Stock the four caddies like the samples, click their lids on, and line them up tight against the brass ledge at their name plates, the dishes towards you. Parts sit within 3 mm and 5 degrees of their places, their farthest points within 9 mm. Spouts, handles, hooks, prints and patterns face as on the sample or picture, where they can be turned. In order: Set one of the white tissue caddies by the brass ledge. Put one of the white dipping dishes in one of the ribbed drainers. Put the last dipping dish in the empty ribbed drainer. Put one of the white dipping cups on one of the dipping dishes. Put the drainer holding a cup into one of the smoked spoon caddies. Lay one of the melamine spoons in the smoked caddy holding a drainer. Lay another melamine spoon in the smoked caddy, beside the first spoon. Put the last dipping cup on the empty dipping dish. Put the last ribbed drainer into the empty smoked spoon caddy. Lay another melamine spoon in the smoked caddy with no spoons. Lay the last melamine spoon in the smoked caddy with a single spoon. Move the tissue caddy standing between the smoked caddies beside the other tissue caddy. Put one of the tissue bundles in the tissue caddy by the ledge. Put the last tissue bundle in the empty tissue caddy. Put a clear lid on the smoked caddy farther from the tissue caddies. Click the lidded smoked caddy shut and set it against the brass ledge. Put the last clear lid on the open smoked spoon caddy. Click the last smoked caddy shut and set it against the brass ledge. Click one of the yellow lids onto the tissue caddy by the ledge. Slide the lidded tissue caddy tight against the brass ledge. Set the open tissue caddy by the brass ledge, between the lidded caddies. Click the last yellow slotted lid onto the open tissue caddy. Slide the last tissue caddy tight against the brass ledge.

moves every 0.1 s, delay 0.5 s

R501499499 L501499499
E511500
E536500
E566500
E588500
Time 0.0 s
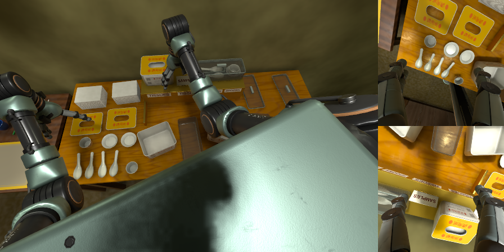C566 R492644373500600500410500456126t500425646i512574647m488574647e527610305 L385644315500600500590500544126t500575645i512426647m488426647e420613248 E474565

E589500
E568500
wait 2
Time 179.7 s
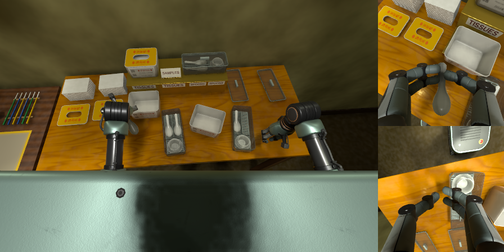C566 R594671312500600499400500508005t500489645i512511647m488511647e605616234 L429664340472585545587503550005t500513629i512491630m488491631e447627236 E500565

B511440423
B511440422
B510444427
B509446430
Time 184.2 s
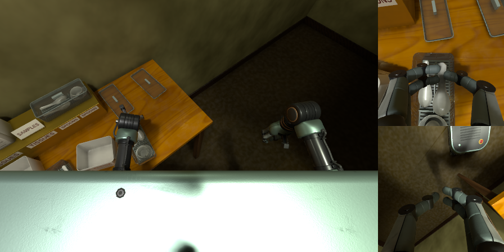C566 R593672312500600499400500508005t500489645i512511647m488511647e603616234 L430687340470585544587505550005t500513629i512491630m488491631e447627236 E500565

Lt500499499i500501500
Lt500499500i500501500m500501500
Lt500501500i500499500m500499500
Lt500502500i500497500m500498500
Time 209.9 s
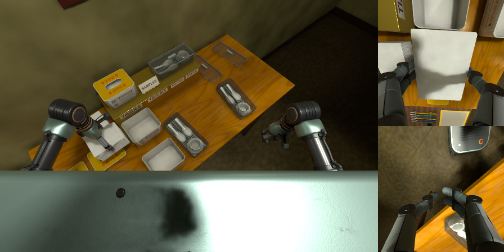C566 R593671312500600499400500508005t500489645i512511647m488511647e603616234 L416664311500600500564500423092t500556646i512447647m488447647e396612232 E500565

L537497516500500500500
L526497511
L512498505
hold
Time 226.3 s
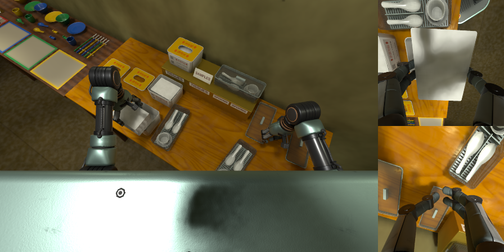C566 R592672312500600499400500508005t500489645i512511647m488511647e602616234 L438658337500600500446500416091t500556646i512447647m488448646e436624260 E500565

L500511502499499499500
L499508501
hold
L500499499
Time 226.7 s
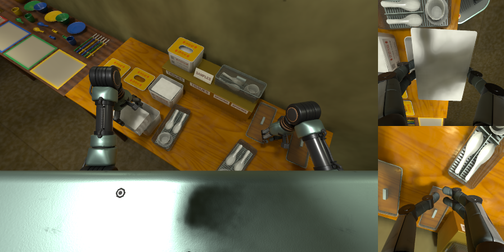C566 R593671312500600499400500508005t500489645i512511647m488511647e603616234 L438658337500600500446500416091t500556646i512447647m488448646e437624261 E500565

hold
hold
hold
hold
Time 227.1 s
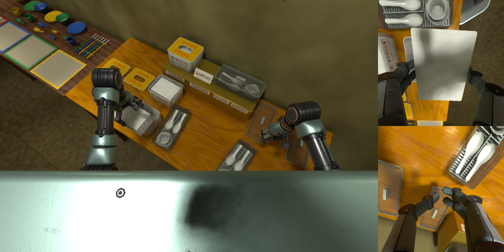C566 R593672312500600499400500508005t500489645i512511647m488511647e603616234 L438662337501600499446500416091t500556646i512447647m488448646e437624261 E500565

hold
hold
hold
L499499498
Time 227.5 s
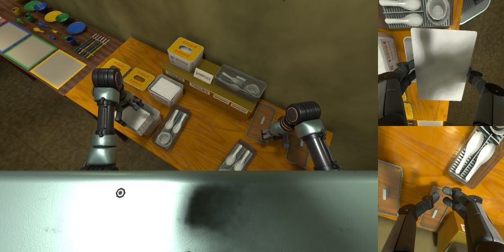C566 R593672312500600499400500508005t500489645i512511647m488511647e603616234 L438662338501600500446500416091t500556646i512447647m488448646e437624261 E500565

Li500506500m500508501
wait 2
L500500507
L501501516500500499500
L503502526
L504504532
L503508526
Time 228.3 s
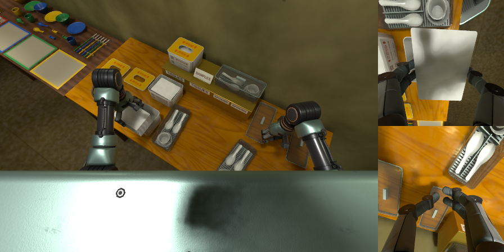C566 R593672312500600499400500508005t500489645i512511647m488511647e603616234 L438662337501600500446500416091t500556646i512448647m488448647e437624261 E500565

L502512516
L501520506
L500527500
L499529498
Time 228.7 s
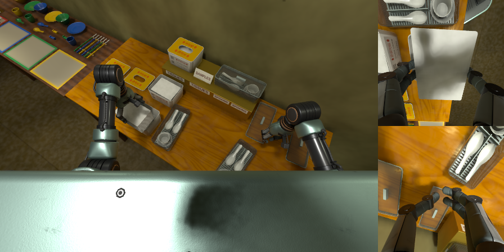C566 R593672312500600499400500508005t500489645i512511647m488511647e603616234 L439663344502600499446500416091t500556646i512448647m488448647e438622267 E500565

L499525499
L499519499
L500511499t500494500i500504500m500506500
L500505499t500498500i500501500m500502500
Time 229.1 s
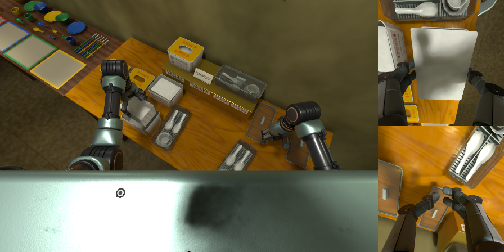C566 R593672312500600499400500508005t500489645i512511647m488511647e603616233 L440669352502600499446500416091t500556646i512448647m488448647e439619273 E500565

Lt500501500i500499500m500499500
Lt500502500i500498500m500498500
Lt500503500i500497500m500497500
Lt500504500i500496500m500496500
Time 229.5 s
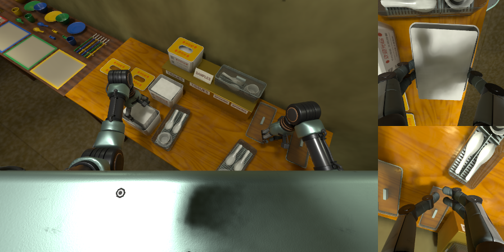C566 R593672312500600499400500508005t500489645i512511647m488511647e603616233 L440680352502600499446500416091t500556646i512448647m488448647e440619273 E500565

hold
Lm500497500
Lt500499500i500498500
Lt500499500
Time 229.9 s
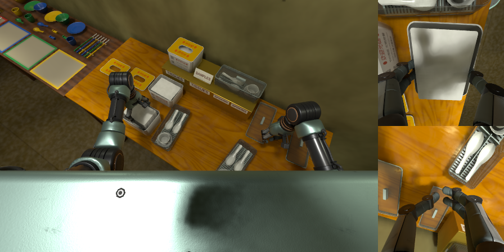C566 R593672312500600499400500508005t500489645i512511647m488511647e603616233 L440681352502600499446501416095t500558645i512446647m488446647e440620273 E500565

hold
hold
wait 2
R507501500500501500500t500491500i500508500m500508500 L499494499
R516504501500502500500t500489500i500510500m500510500 L499488498
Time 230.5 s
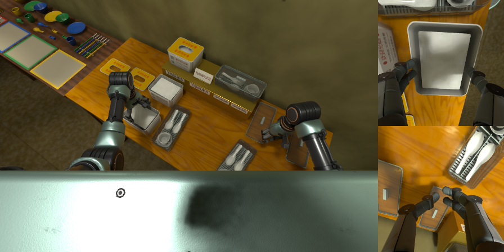C566 R593672312500600499400500508005t500489645i512511647m488511647e603616233 L440681352502600499446501416102t500560645i512442647m488442647e440620273 E500565

R529509502501504500500 L498480496
R538512503501506501500 L495477491
R546514503501509501500 L487480480
R550515504501511501500 L479487468
R551515505501511501500 L472494460
R552515505501511501500 L468498455500500501500
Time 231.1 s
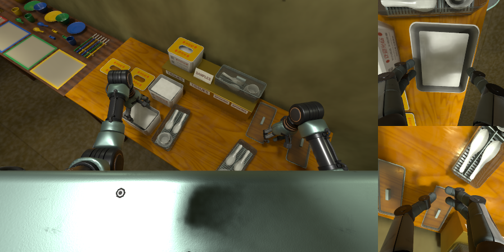C566 R598673313500600499401500510020t500481645i512517647m488518647e606614234 L440678352502600500446501416102t500560645i512441647m488442647e440620272 E500565

R551516505501511501500 L467500453
R550516505501511501500 L468501455
R546517504501509501500 L471501458
R541517504500507500500 L474500462
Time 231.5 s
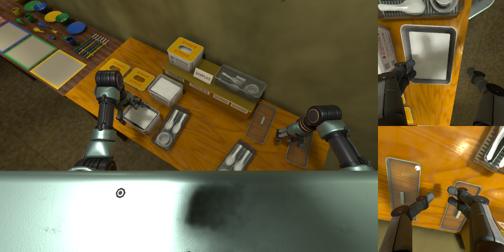C566 R617680315498600500403498524026t500478645i512521647m488521647e615607235 L433671342502600500446501416102t500560645i512441647m488442647e434622265 E500565

R529517503500505500500 L480500471500500501500
R516514501 L486500481
R507508499 L493500490
hold
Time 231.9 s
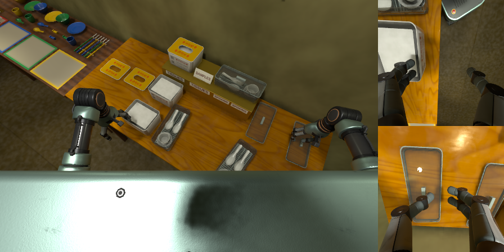C566 R640687318495600502408495539026t500478645i512521647m488521647e619604244 L420671324501600500446500416102t500560645i512441647m488442647e418623247 E500565

hold
hold
hold
R499499499
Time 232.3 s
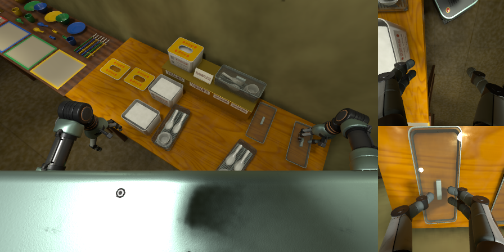C566 R651694319494600502411494544026t500478645i512521647m488521647e617604254 L413671313500600500446500416102t500560645i512441647m488442647e403616234 E500565

R498498499
hold
hold
hold
hold
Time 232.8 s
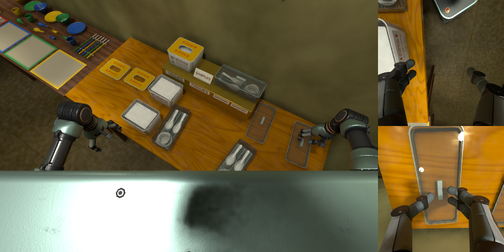C566 R651694319495600502410495544026t500478645i512521647m488521647e616604255 L413671312500600500446500416102t500560645i512441647m488442647e402616234 E500565

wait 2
R500506499500501500500
R501514499t500504500i500495500m500496500
R501516499t500505500i500494500m500495500
R500514499t500505500i500494500m500495500
Rt500505500i500494500m500495500
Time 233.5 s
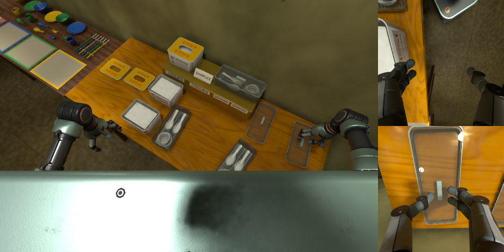C566 R651694319495600502410495544026t500478645i512521647m488521647e616604254 L413671313500600500446500416102t500560645i512441647m488442647e402616234 E500565

R500501499501500499500t500505500i500494500m500495500
Rt500505500i500494499m500495500
R499499498t500505500i500496499m500495500
Rt500500499i500499499m500494500
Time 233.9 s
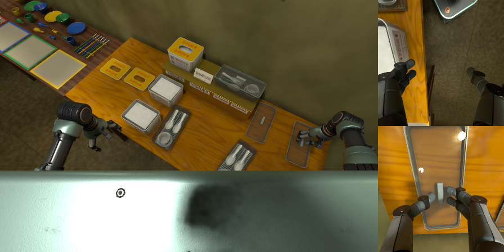C566 R651700319495600502411495545019t500481645i512517647m488518647e614605258 L413671313500600500446500416102t500560645i512441647m488442647e402616234 E500565

Rt500504498i500495498m500497498
Rt500509496i500491497m500493497
Rt500516493i500488495m500491495
R500498499t500516493i500488495m500490495
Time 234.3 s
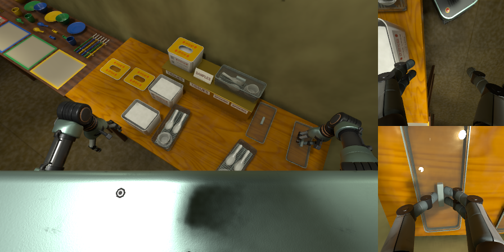C566 R651701319496600503411495545010t500486646i512512647m488513647e613605260 L413671313500600500446500416102t500560645i512441647m488442647e402616234 E500565

R500492499
R498484498500501500500i500488495
R490475496
R480470493500501500500
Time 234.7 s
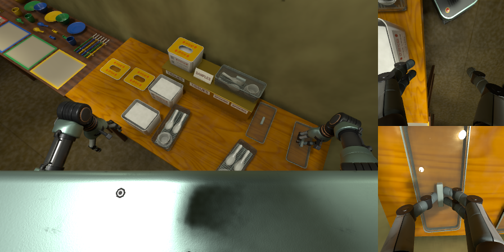C566 R651701319496600503411495545008t500486645i512511647m488511647e613605259 L413671312500600500446500416102t500560645i512441647m488442647e402616233 E500565

R467471489500502500500 L499499498
R455477485500503501500
R446482483500503501500
R443487482500503501500
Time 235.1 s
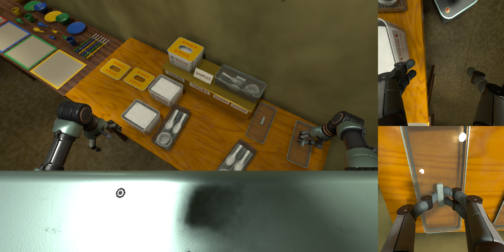C566 R650697318496600503411495546007t500487645i512511647m488511646e615605256 L413671312500600500446500416102t500560645i512441647m488442647e402616233 E500565

R442491482500504501500
R441492482500505501500
R441492482500505500500
R442492482500505500500
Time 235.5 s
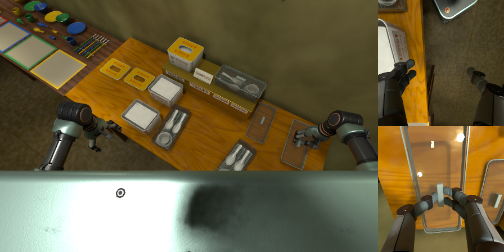C566 R635686314496600503413495549007t500487645i512511647m488511646e620602240 L412671312500600500446500416102t500560645i512441647m488442647e402616234 E500565

R442491482500505501500
R443492482500504501500
R442493481500504500500
R442493481500504500500
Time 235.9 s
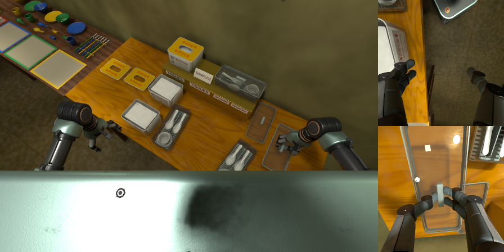C566 R610683306496600503416495554007t500487645i512511647m488511646e619603229 L413671312500600500446500416102t500560645i512441647m488442647e402616234 E500565

R445494482500504501500
R450496484500503501500
R461501487500502500500
R474505491
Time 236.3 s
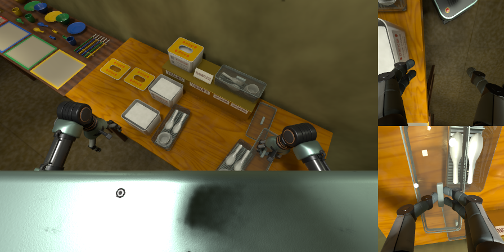C566 R586680299496600503420495559007t500487645i512511647m488511646e604613220 L413671313500600500446500416102t500560645i512441647m488442647e402616234 E500565

R486505495499501500500
R496502498
hold
hold
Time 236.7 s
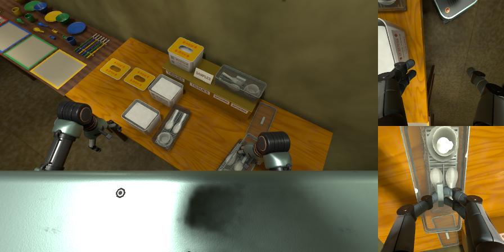C566 R563678292496600504423494564007t500487645i512511647m488511646e573622211 L413671313500600500446500416102t500560645i512441647m488442647e403616234 E500565

hold
hold
hold
R501500500
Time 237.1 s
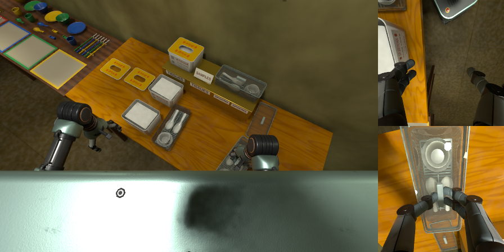C566 R558679290496600503424495565007t500487645i512511647m488511646e558621209 L413671313500600500446500416102t500560645i512441647m488442647e403616234 E500565

hold
hold
R501500499
hold
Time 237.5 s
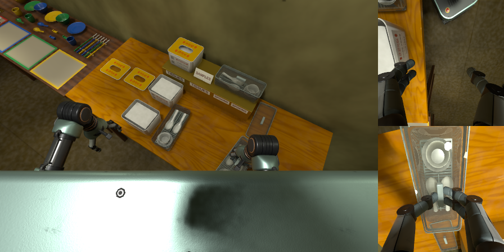C566 R558679290496600503424495565007t500487645i512511647m488511646e558621209 L413671313500600500446500416102t500560645i512441647m488442647e403616234 E500565

hold
hold
hold
hold
R500507499
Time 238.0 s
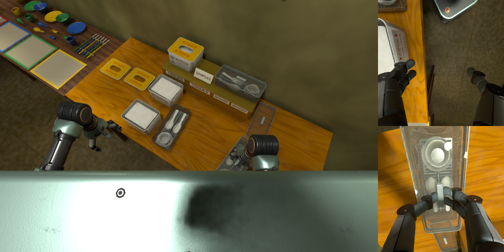C566 R558680290496600503424495565007t500487645i512511647m488511646e559621209 L413671313500600500446500416102t500560645i512441647m488442647e402616234 E500565

R500515498t500511495i500491496m500492497
R500516498t500504499i500497499m500497499
R500512499500500501500t500499500i500501500m500501500
R501506499t500498500i500502500m500502500
R501502499t500497500i500503500m500503500
Rt500497500i500504500m500504500
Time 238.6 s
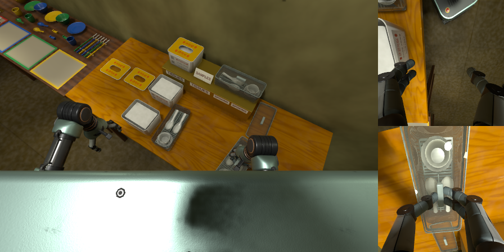C566 R558682290496600503424495565007t500487645i512511647m488511646e559621209 L413671313500600500446500416102t500560645i512441647m488442647e403616234 E500565

R500499499i500503500
Ri500504500
hold
Rm500501500
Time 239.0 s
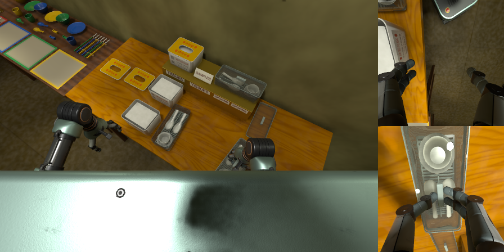C566 R558687290495600503424495565011t500485645i512513647m488513646e560621209 L413671313500600500446500416102t500560645i512441647m488442647e403616234 E500565

hold
Rt500499500m500501500
hold
hold
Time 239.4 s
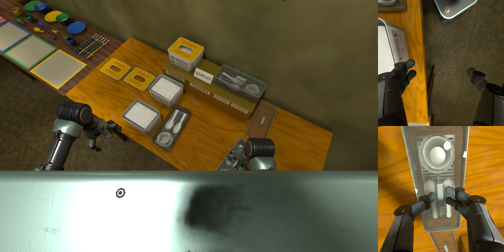C566 R558687290495600503424495565017t500482646i512517647m488516646e560621209 L413671313500600500446500416102t500560645i512441647m488442647e403616234 E500565

R502500500499500500500
R502501502498500500500t500505500i500495500m500496500
R502501502i500494500m500495500
Rt500505500i500494500
Rt500505500i500494499m500495500
Rt500501500i500494499m500495500
Rt500501499i500498499m500499499
Rt500507497i500495498m500496498
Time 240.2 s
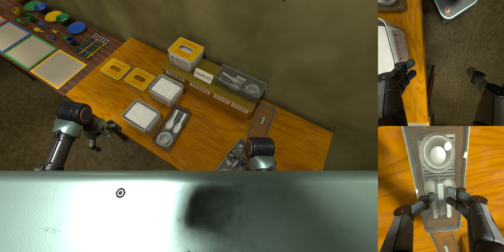C566 R558687290496600501424496565018t500482646i512517647m488517647e560622210 L413671313500600500446500416102t500560645i512441647m488442647e403616234 E500565

Rt500514494i500491496m500493496
Rt500517493i500488495m500489496
R500497498501500500500t500515493
R499495498m500489496
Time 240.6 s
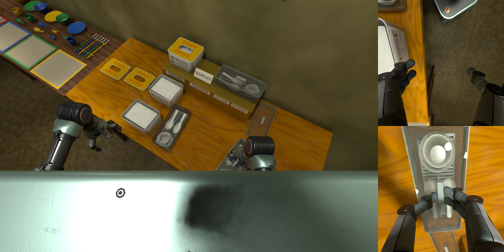C566 R558687290496600501424496565009t500486646i512512647m488512647e560622211 L413671313500600500446500416102t500560645i512441647m488442647e403616234 E500565

R499497498501500499500
hold
R500502499
R500503499t500511495i500491496m500491496
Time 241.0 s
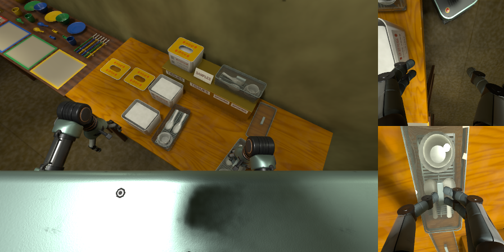C566 R558687290496600501424496565007t500487645i512511647m488512646e560622211 L413671313500600500446500416102t500560645i512441647m488442647e403616234 E500565

R500502499t500504499i500497499m500497499
R501501499t500499500i500501500m500501500
Rt500498500i500502500m500502500
Rt500497500i500503500m500503500
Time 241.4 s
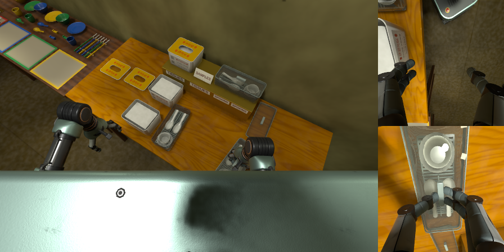C566 R558686290496600502424496565007t500488645i512511647m488512646e559622210 L413671313500600500446500416102t500560645i512441647m488442647e403616234 E500565

Rt500496500i500504500m500504500
hold
Ri500503500
Rt500498500
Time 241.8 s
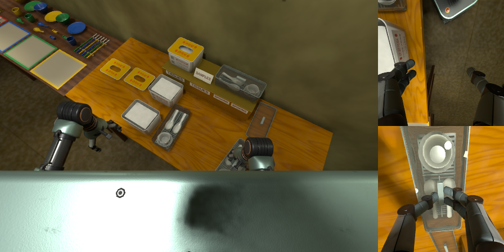C566 R558687290496600502424496565009t500487646i512512647m488513647e559622210 L413671313500600500446500416102t500560645i512441647m488442647e403616234 E500565

hold
hold
hold
hold
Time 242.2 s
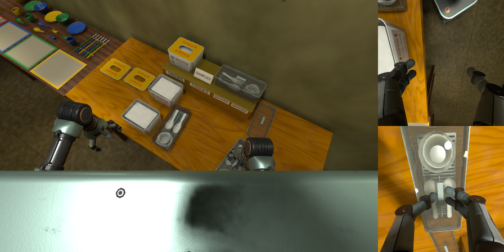C566 R558687290496600502424496565016t500483645i512516647m488516647e559622210 L413671313500600500446500416102t500560645i512441647m488442647e403616234 E500565

hold
hold
Rt500501500
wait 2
R500503499501500501500
R500507498501500502500
R500511498t500499500
R500515498
R499518498
R499520498t500498502
Rt500498502i500498500m500498500
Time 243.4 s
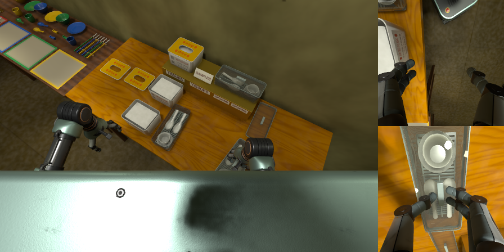C566 R558688290496600503424495565017t500483645i512518647m488517647e559622210 L413671313500600500446500416102t500560645i512441647m488442647e403616234 E500565

R500518498t500500501i500496499m500497499
R500510498t500499502i500498500m500498500
R500501499t500498502i500500501m500501500
R500498499t500496503i500502501m500503501
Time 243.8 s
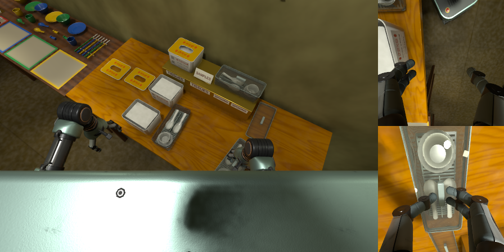C565 R559689291496600504424494565017t500483643i512518646m488517646e561622211 L413672313500600501446500416102t500560645i512441647m488442647e403616235 E500565

R500498499t500499502i500497500m500497500
R500498498t500502501i500495500
Rt500503501m500495500
Rt500504500i500495500m500496500
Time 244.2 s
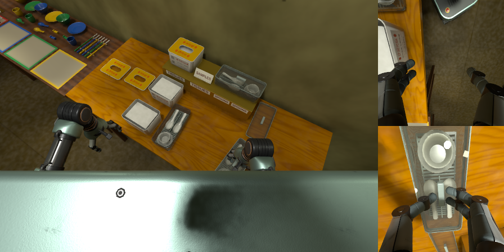C565 R558688291496600503424495565016t500483643i512517646m488517646e560622210 L413672313500600500446500416102t500560645i512441647m488442647e403616234 E500565

Rt500504500i500495500m500496500
Rt500505500i500499500m500498500
Rt500501500i500499499m500499500
Rt500505498i500495498m500496499
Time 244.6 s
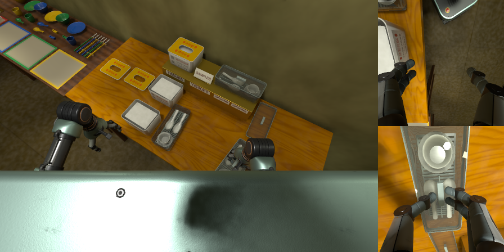C566 R558687290495600503424494565014t500483645i512515647m488515646e560622209 L413671313500600500446500416102t500560645i512441647m488442647e403616234 E500565

Rt500510495i500490496m500491497
Rt500514493i500487495m500488495
hold
Rt500514494i500487495
hold
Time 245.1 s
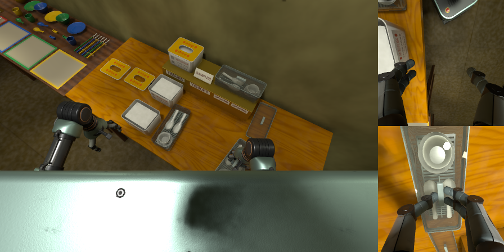C566 R558687290495600503424494565009t500486646i512513647m488513647e560622209 L413671313500600500446500416102t500560645i512441647m488442647e403616234 E500565

Ri500488495
hold
R501498500
R501493500
R500487503500499500500
R498483511
R496482522500498500500
R494487530500497500500
R493494535500496500500
R493498537500496500500
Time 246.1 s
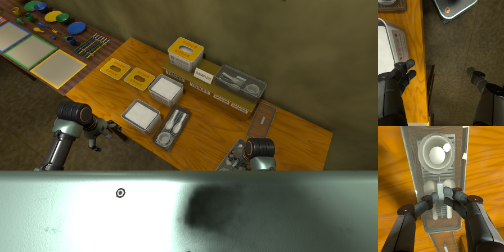C566 R558686290495600503424494565007t500487645i512511647m488512646e560622209 L413671313500600500446500416102t500560645i512441647m488442647e403616234 E500565

R494498538500496500500
R494498536500496500500
R494498536500496500500
R494501535500497500500
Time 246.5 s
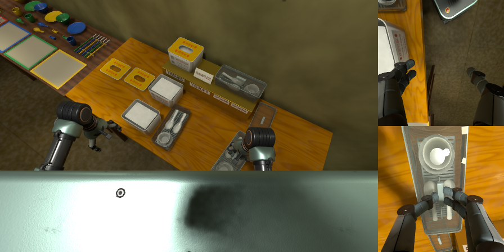C566 R556680299495600503422494562007t500487645i512511647m488511646e557624218 L413671313500600500446500416102t500560645i512441647m488442647e403616234 E500565

R494504532501497501500
R496509523
R498511512500499500500
R500508504
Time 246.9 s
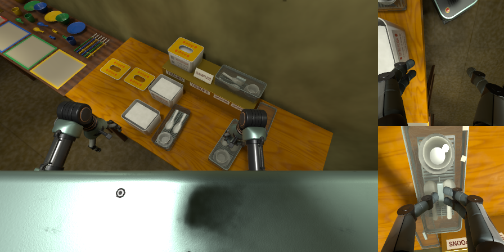C566 R553680315495600502418495557007t500487645i512511647m488511646e555627234 L413671312500600500446500416102t500560645i512441647m488442647e403616233 E500565

hold
R501499498501500500500
hold
hold
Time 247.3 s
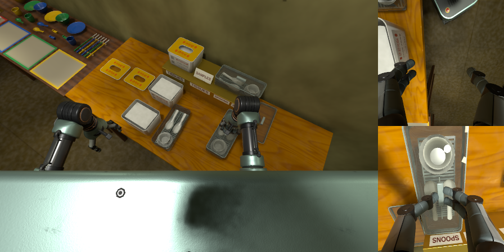C566 R551683328494600502416494554007t500487645i512511647m488511646e554626247 L413671312500600500446500416102t500560645i512441647m488442647e403616233 E500565

hold
hold
hold
hold
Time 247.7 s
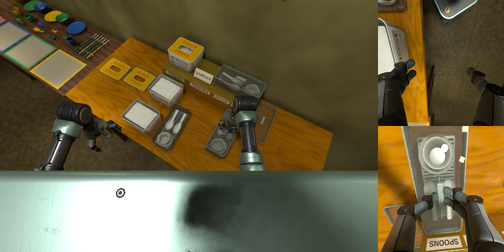C566 R550685329495600502416494554007t500487645i512511647m488511646e554626249 L413671312500600500446500416102t500560645i512441647m488442647e402616233 E500565

hold
R503500503499500501500
R506503507
R507503509498500501500
